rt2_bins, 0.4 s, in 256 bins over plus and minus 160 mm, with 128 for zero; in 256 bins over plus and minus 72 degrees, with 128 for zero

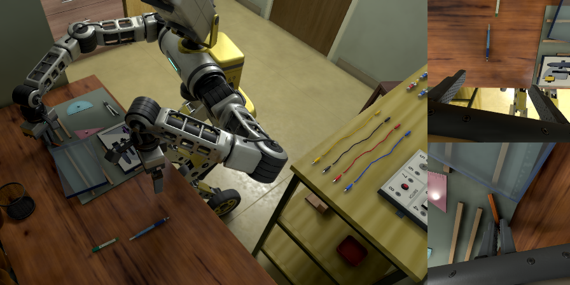R 564 -57 695, 0 0 -100, 73 68 0, 7. L 325 345 904, 0 0 -100, 0 -100 0, 110. Base. Camera 444 792 1586, -36 -53 -77, -88 47 9

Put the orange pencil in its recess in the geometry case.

0 117 135 156 128 128 143 255 128 128 128 128 128 128 0 128 128 128
